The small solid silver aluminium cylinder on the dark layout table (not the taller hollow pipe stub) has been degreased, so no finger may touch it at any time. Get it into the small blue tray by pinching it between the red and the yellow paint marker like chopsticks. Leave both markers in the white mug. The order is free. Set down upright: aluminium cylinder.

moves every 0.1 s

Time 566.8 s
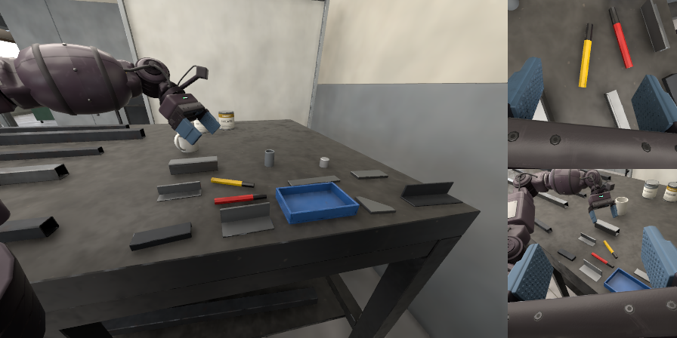C527 R549465286421507560559486579094e616542252 L468527362569571483476500403094e374503311 E535526

hold
hold
E495500
E477500
E449500
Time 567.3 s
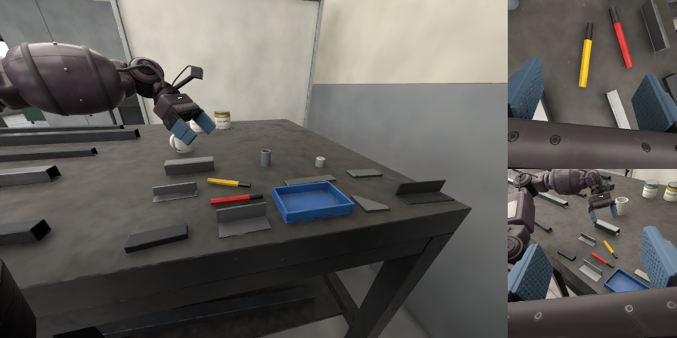C527 R547465288418507557556486582094e616542257 L463528361569570486480500402094e371503305 E532526

E415500
E384500
E360500
E345500
E339500
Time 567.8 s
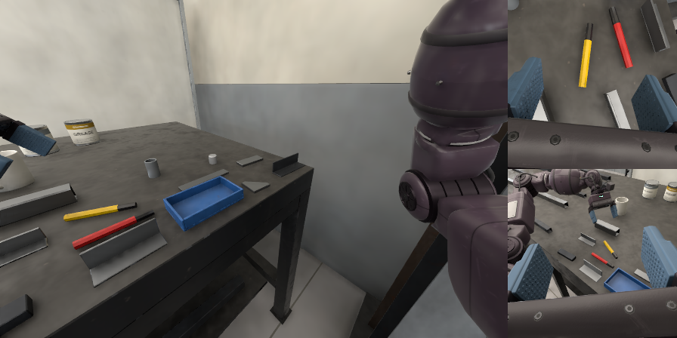C527 R508465305400507505504486599094e583542315 L398528322567570524534500406094e350503227 E500526

E344500
E358500
E383500
E414500
E449500
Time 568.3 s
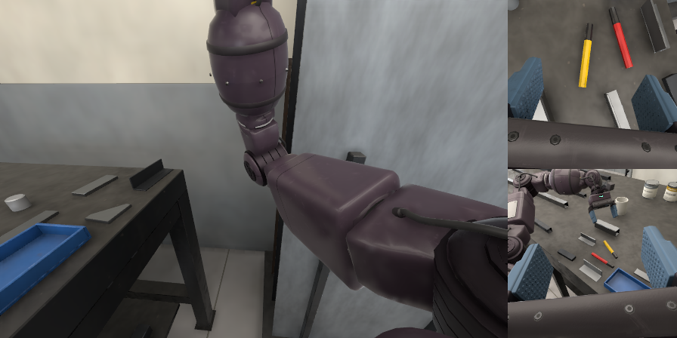C527 R454465292423507437437486576094e503542349 L361527231533571563589500454094e389503128 E458526

hold
hold
hold
hold
hold
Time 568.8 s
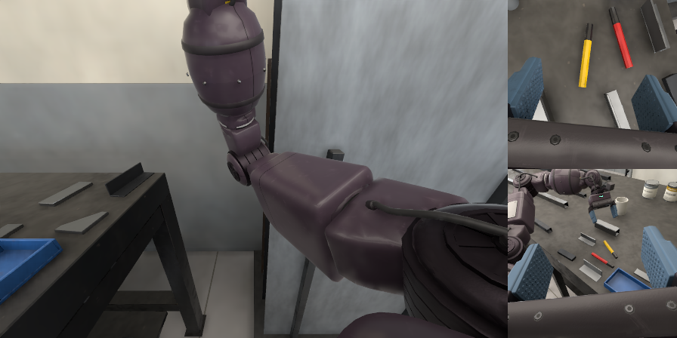C527 R451465289426507433433486573094e496542349 L361527223529571565591500459094e395503122 E455526

hold
hold
E503500
E517500
E544500
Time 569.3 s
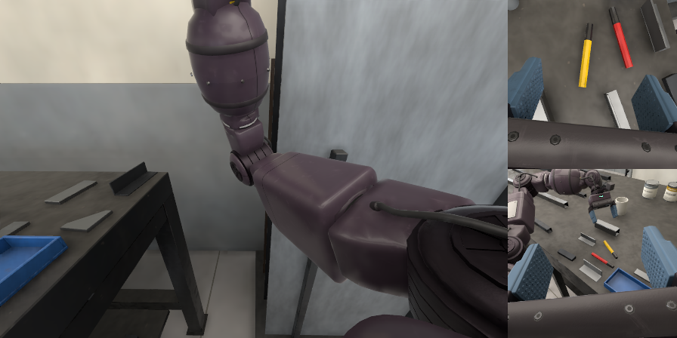C527 R453465291424507435435486575094e500542349 L361527228531571564590500456094e392503125 E457526

E577500
E610500
E636500
E653500
E659500
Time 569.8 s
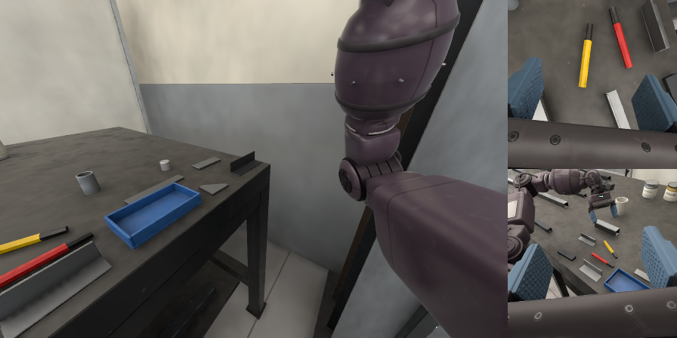C527 R497465306401507491490486598094e569542326 L386527307562571534548500412094e351503205 E492526

E654500
E637500
E611500
E577500
hold
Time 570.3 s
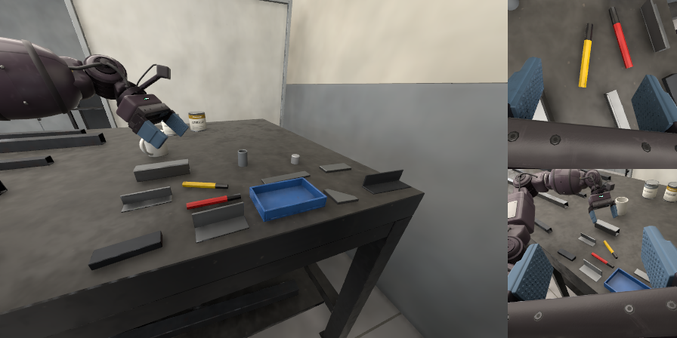C527 R540465293413507548547486587094e612542269 L449527356571571493490500400094e364503292 E526526

hold
hold
hold
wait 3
R495505504500498498460 L500500500500500501460
R490512510499496496460 L500500500500500501460
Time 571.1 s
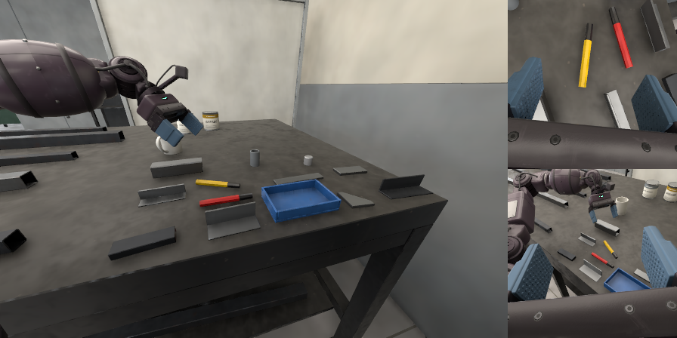C527 R544466290416507553552485584094e614543262 L458527359570571488484500401094e368503301 E530526

R481522519497493493460 L500500500500500500460
R476529525496490491460
R471533528496488489466
R471534529496488489500 L499500500500500500460
R471534529497489489500 L500500500500500500474
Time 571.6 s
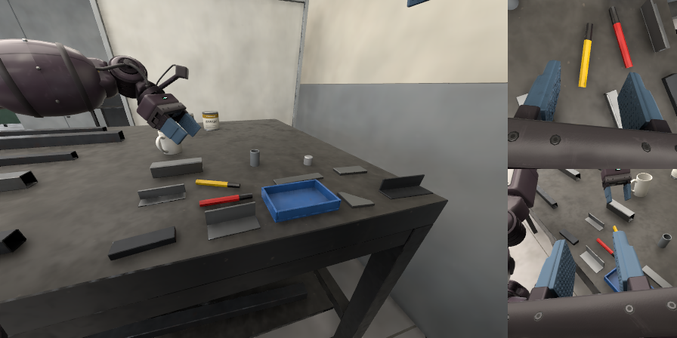C527 R532480303410524537534484593042e606547268 L458527359570571488484500401054e368503301 E530526

R471534529497489488500
R471534529496488488500e475503516
R471534529496488488500
R471535529496489489500
R472534529496489489500
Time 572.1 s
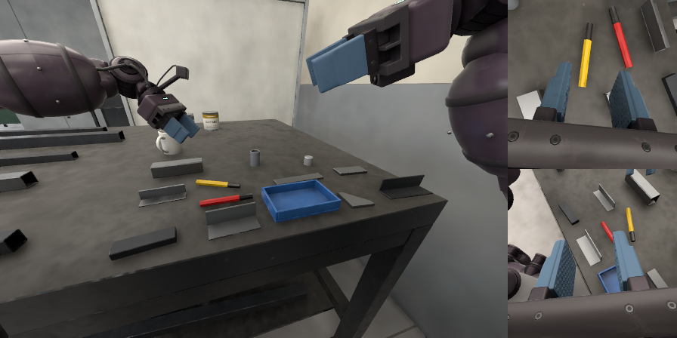C527 R517498318412544516510486598042e594548276 L458528359570571488484500401042e368503301 E530526

R472534529496489489500
R471534529497489488500
R472534529497489488500 L499500500
R472533530496489488500
R473533529496489489500
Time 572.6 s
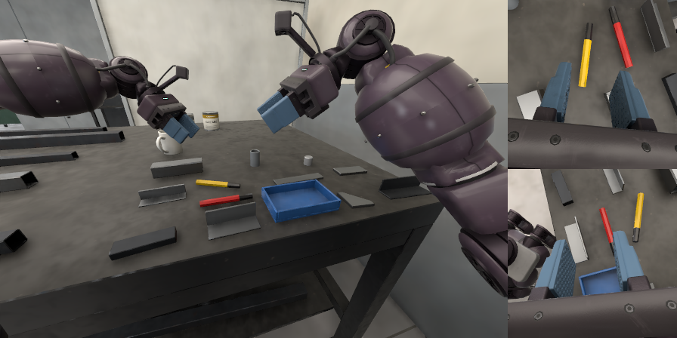C527 R502516333422562494487493599042e579543284 L458528359570571488484500401042e368503301 E530526

R474531527497489490500
R480524521498492492500
R487516515499495494500
R494508507
R498503503500500499500
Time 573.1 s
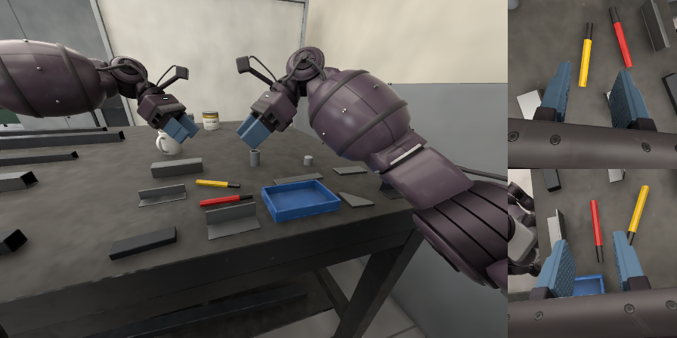C527 R494527342432570482474500597042e566538288 L458528359570571488484500401042e368503301 E530526

R500500500
hold
R500499500500500500500
hold
hold
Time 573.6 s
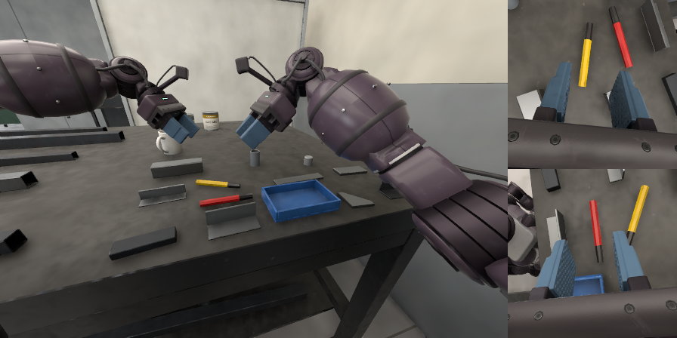C527 R493527342432571482474500597042e566537288 L458528359570571488484500401042e368503301 E530526

Re507490499
Re513482498
Re515478497
Re513479497
Re512478497
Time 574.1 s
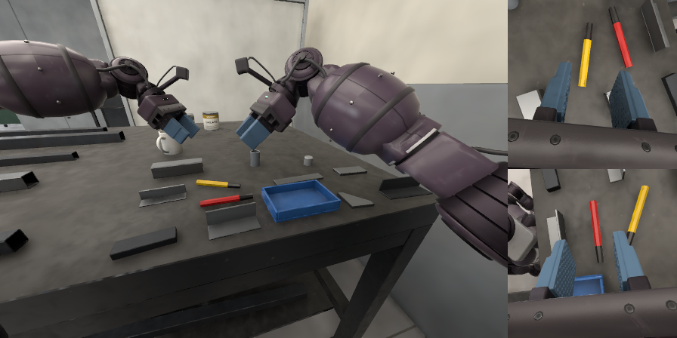C527 R493527342432571482474500597042e572530287 L458528359570571488484500401042e368503301 E530526

R500500500e511477497
Re509479497
hold
hold
hold
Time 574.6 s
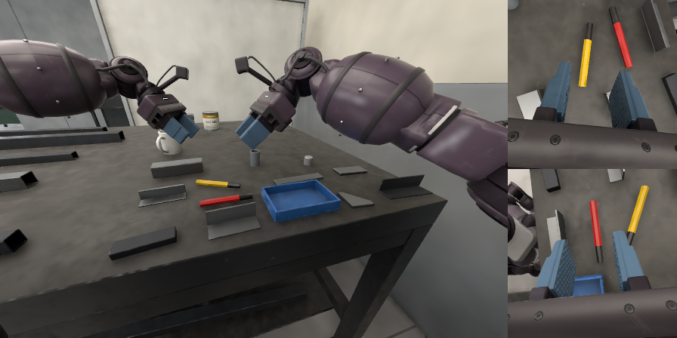C527 R493527342432571482474500597042e575522286 L458528359570571488484500401042e368503301 E530526

R501502501 L500502501
R502511502499500500500e502514505 L501510502499500500500e504499500
R502522503498500501500e506531512 L501521503498500501500e508497499
R502529504e509543517 L502529504498500501500e512497496
R502523502e510539517 L501523502e512496490
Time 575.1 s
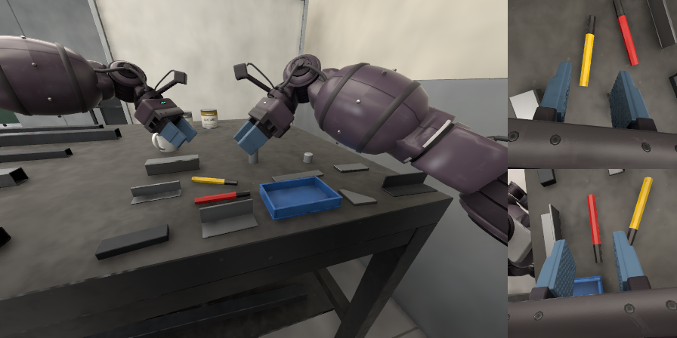C527 R492530339431569480474502597042e575527285 L456530356569572487484497401042e369496296 E530526

R498510496502500499500e507526514 L499510497501500499500e510493486
R496497493e502510507 L496497493502500498500e506490486
R498495496502500499500e499501502 L497496496e503492491
Le500497497
L500502501500500500500
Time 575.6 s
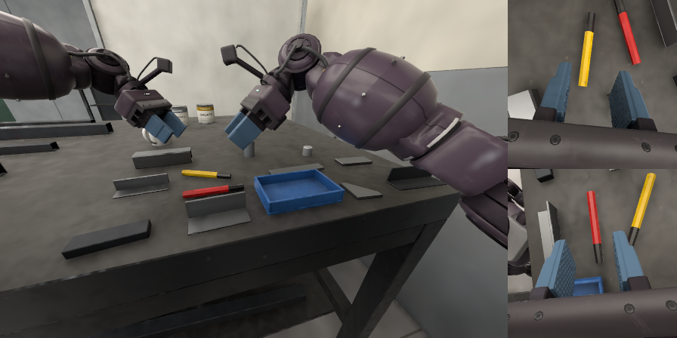C527 R489524334432571482474499597042e574527285 L453525351570571488484500401042e369486287 E530526

L501502501
L501501500
R499504499500500498500 L502504499
R498512499501500496500 L505511500500500501500
R496525498502500493500 L508522500
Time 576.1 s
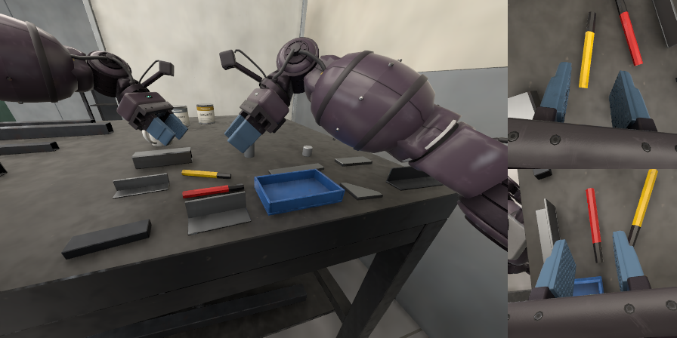C527 R488527334434573482474500597042e574528285 L454527351570571488484500401042e369487288 E530526

R496534497503500490500 L511530500500499501500
R496538497502500491500 L509533499
R498535498501500494500 L506532499
R499528499501500497500 L502526500
R500518500 L501518500
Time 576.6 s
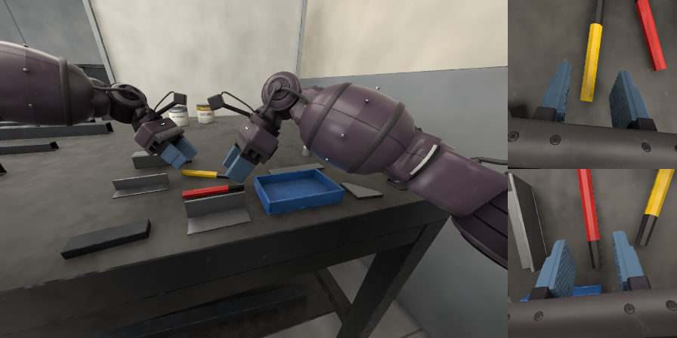C527 R487543332443581485474500597042e574533285 L457542351569572489484500401042e370489292 E530526

R500509500 L500509500
R500503500 L500503500
L500501500500500501500
hold
hold
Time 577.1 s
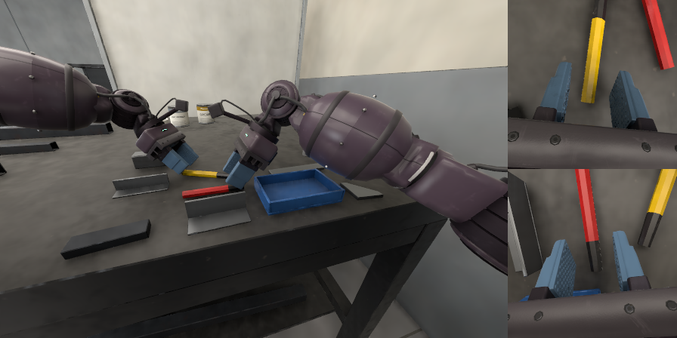C527 R487546332443581485474500597042e575534284 L457544351569572489484500401042e370489293 E530526

R500503500 L500502500
R500506499 L500505500
R500509499 L500509500
R501510500 L500511500
R501509500 L500509500
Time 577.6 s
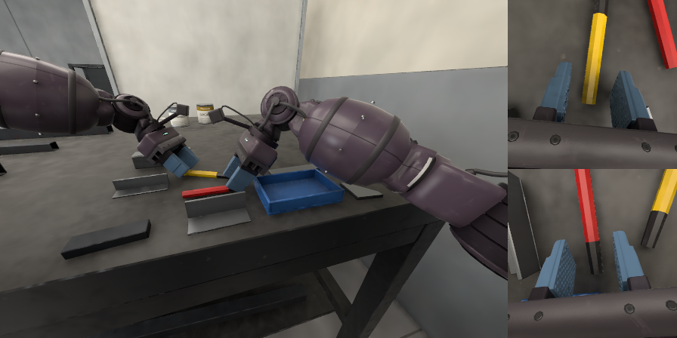C527 R487549332443581485474500597042e575536284 L457547351568572489484500401042e371490294 E530526

R500506500 L500506500
hold
R500501500
hold
R500500500500500500460 L500503500500500500460
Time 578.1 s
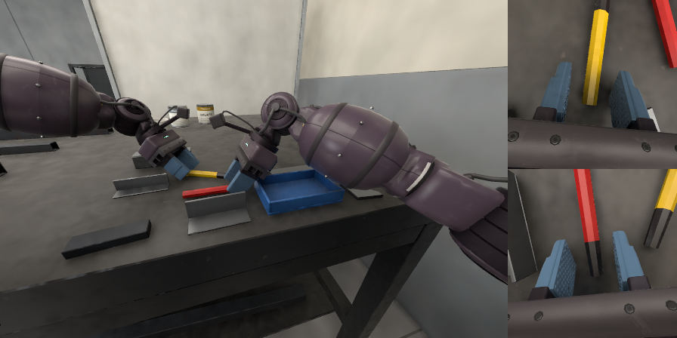C527 R487551332443581485474500597042e575537284 L457549351569572489484500401042e371490294 E530526

R500500500500500500460 L500503500499500500460
L500502500499500500460
R500500501
L500503498499500500467
hold
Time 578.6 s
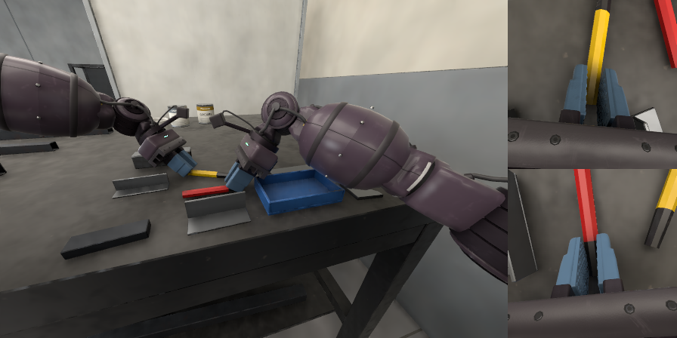C527 R487550332443581485474500597013e576537284 L457548351569572490485501401014e371490294 E530526

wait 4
L500502498
Le496508501
Le494512502
Le494513502
Le495512502
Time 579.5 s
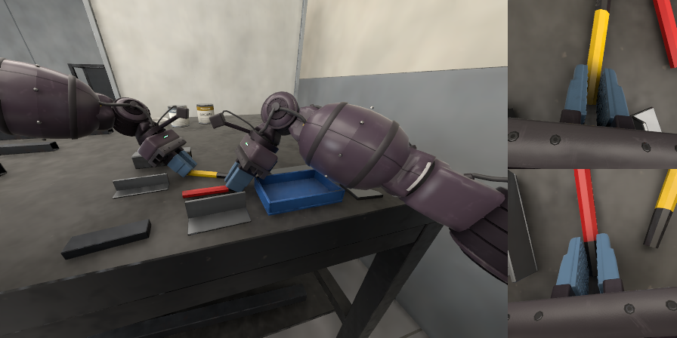C527 R487550332443581485474500597013e575537284 L457549351569572490485501401014e369493294 E530526

Le495512502
Le496511502
Le496511502
hold
Le498507502
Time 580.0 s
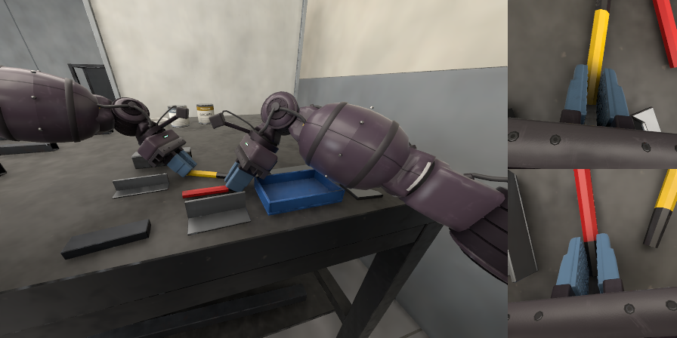C527 R487550332443581485474500597013e575537284 L457549351569571490485500401014e366498295 E530526

hold
hold
hold
R500494500 L501496499
R500487500 L501489500500501501500
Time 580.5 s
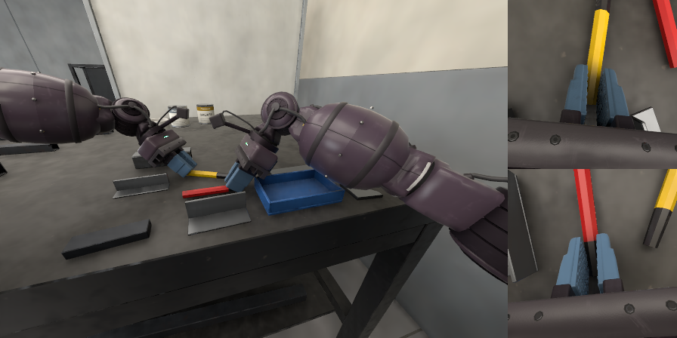C527 R487550332443581485474500597013e575537284 L457549351569572490485500401014e366500295 E530526

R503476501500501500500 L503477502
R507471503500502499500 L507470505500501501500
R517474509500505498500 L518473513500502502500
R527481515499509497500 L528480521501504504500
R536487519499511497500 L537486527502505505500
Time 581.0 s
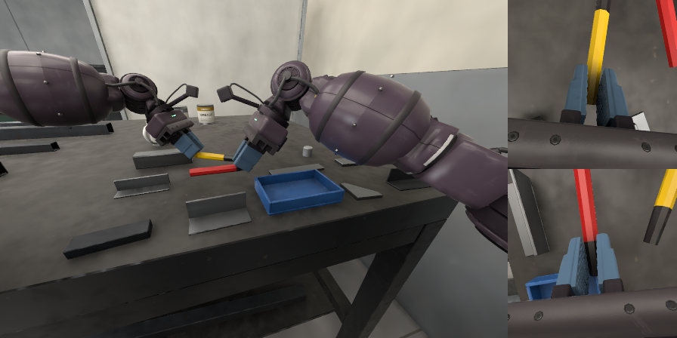C527 R492539335444582488479500598013e578529284 L462537354567573488482500402014e370501303 E530526

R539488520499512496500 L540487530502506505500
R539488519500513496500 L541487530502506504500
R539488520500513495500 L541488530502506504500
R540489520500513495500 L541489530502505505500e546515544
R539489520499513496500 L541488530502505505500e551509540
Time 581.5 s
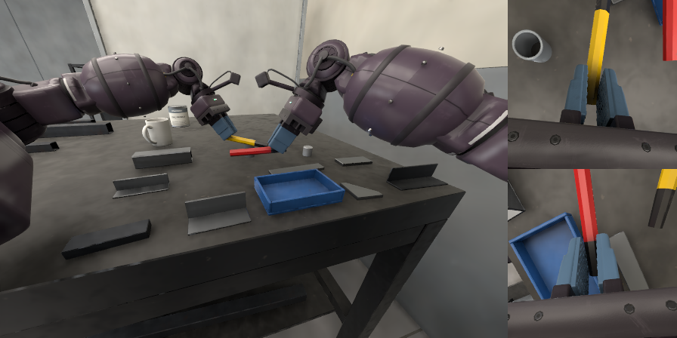C527 R513532345450586500503502600013e585521280 L484530371558580483471501404014e390511328 E530526

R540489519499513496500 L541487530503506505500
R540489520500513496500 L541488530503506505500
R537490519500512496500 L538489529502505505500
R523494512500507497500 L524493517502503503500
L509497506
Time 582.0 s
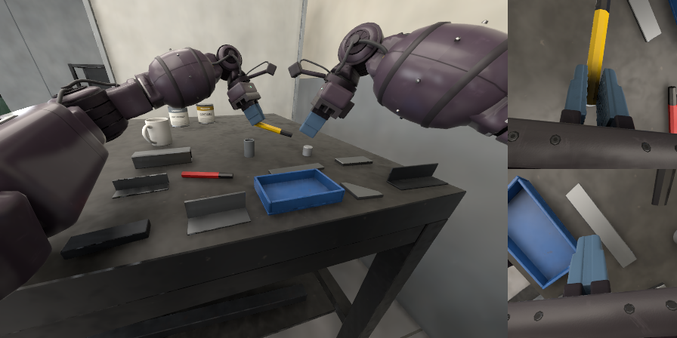C527 R532526354456589508524502597000e588515278 L503524384549585480462501408014e416513342 E530526

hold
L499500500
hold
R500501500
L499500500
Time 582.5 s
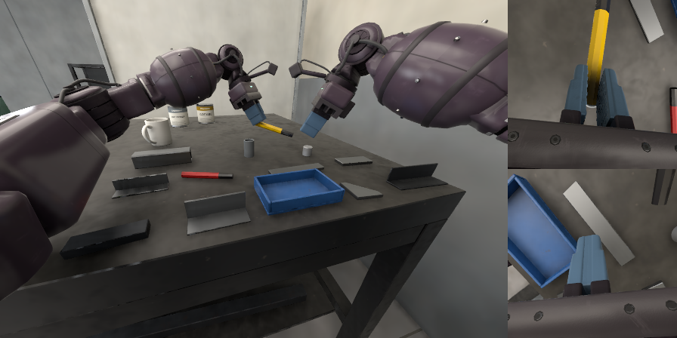C527 R532527354456590509524502597000e588515278 L503524384550585481462502407014e416513342 E530526

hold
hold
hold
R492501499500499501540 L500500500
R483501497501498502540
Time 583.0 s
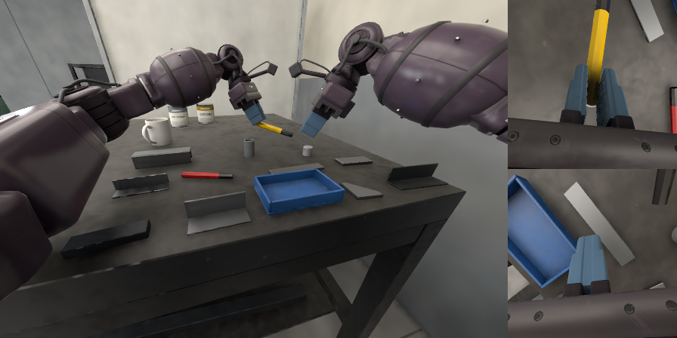C527 R531527354456589509523502597000e588516278 L503524384550585481462502407014e416513342 E530526

R469504495501497503540
R460507493501496504540
R452508492501495504540
R451507492501495505529
R450507492501495505500
